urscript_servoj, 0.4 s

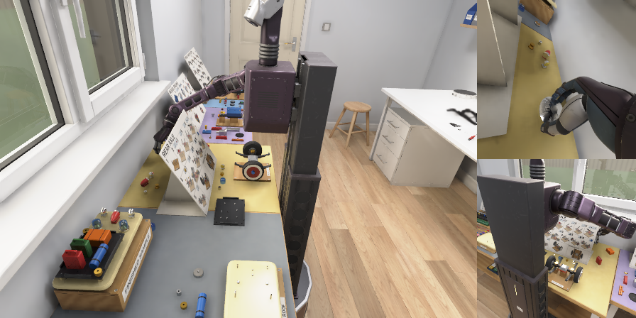R joints 54 53 -79 80 97 -37 -43, 509 -216 56, 0 -1 -100, 56 83 0, 47, tips 13 8 105, 20 68 106, 5 68 105, -9 35 49, -18 35 45. Torso joints 698. Base. Camera 100 983 734, 3 -86 -50, -100 -6 3
servoj([0.9368, 0.9263, -1.3819, 1.4029, 1.6943, -0.6515, -0.7567])
rq_move(106)
set_thumb([0.013, 0.008, 0.105])
set_index([0.020, 0.068, 0.106])
set_middle([0.005, 0.068, 0.105])
set_ring([-0.009, 0.035, 0.049])
set_little([-0.018, 0.035, 0.045])
set_torso([0.698])
set_base([0.000, 0.000, 0.0000])

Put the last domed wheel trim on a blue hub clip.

servoj([0.9441, 0.9648, -1.3906, 1.4181, 1.7364, -0.6546, -0.7926])
rq_move(153)
set_thumb([0.012, 0.015, 0.105])
set_index([0.020, 0.065, 0.106])
set_middle([0.005, 0.064, 0.104])
set_little([-0.018, 0.035, 0.044])
set_torso([0.699])
set_base([0.000, 0.000, -0.0002])
